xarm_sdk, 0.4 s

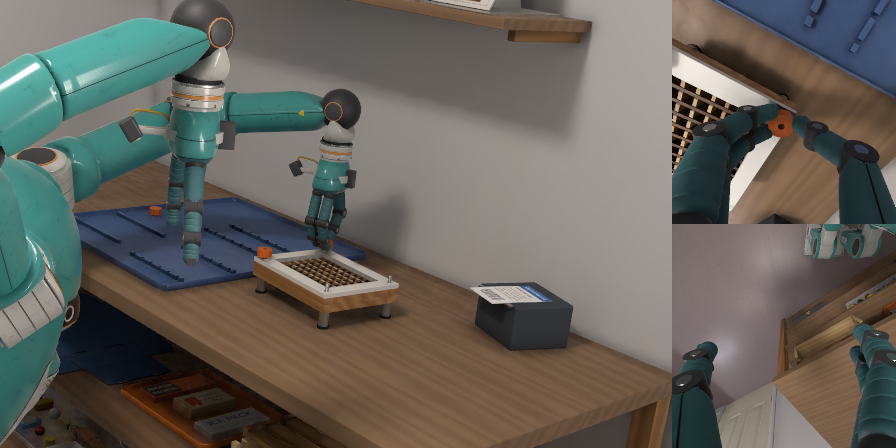R 292 -329 270, 0 0 -100, 0 100 0, 126, tips 0 -75 146, 12 74 147, -12 74 147. L 599 304 84, 0 0 -100, 61 79 0, 14, tips 0 16 144, 12 -13 145, -12 -18 147. Base. Camera 177 -1576 637, 22 94 -26, 97 -20 11
right.set_servo_cartesian([292.0, -328.5, 269.6, -180.0, 0.0, -180.0])
right.set_gripper_position(850)
right.move_thumb(0.0, -74.9, 145.6)
right.move_index(11.5, 73.6, 146.7)
right.move_middle(-11.5, 73.6, 146.7)
left.set_servo_cartesian([598.7, 304.2, 84.2, -179.9, 0.0, 142.6])
left.set_gripper_position(97)
left.move_thumb(0.0, 16.0, 144.4)
left.move_index(11.5, -13.3, 145.3)
left.move_middle(-11.5, -17.7, 146.6)
base.move(0.0, 0.0, 0.0)

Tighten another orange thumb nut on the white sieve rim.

right.set_servo_cartesian([291.9, -328.7, 269.6, -180.0, 0.0, -180.0])
left.set_servo_cartesian([600.7, 301.3, 85.0, -179.9, 0.0, 92.7])
left.set_gripper_position(1)
left.move_thumb(0.0, -12.5, 127.9)
left.move_index(11.5, 5.5, 136.9)
left.move_middle(-11.5, 9.1, 134.0)
base.move(-0.2, -0.1, 0.0)
